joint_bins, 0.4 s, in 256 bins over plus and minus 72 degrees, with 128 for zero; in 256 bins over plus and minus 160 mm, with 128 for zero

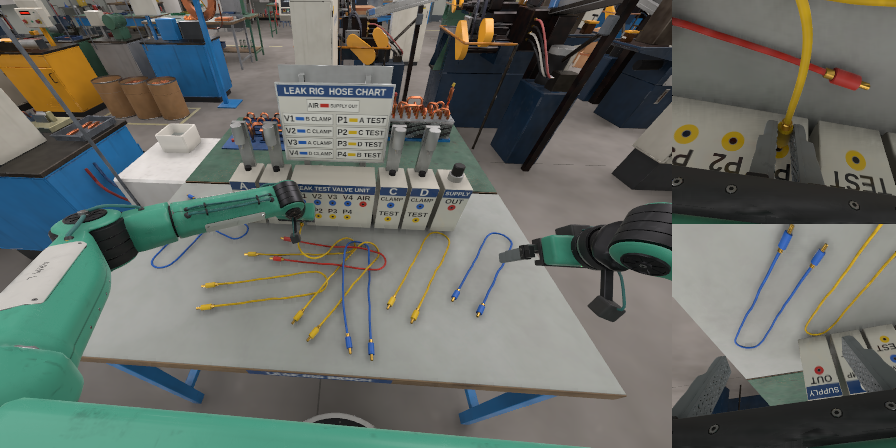R joints 63 88 -62 137 66 -72 53, 470 -384 1048, 50 -1 -87, 0 100 0, 110. L joints 72 34 -88 90 49 -67 64, 715 160 878, 48 0 -88, 0 100 -1, 14. Torso joints 668. Base. Camera 136 5 1461, 70 5 -71, 7 -100 0

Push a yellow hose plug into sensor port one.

128 128 128 128 128 128 128 255 128 126 129 122 129 129 125 0 128 128 128 128
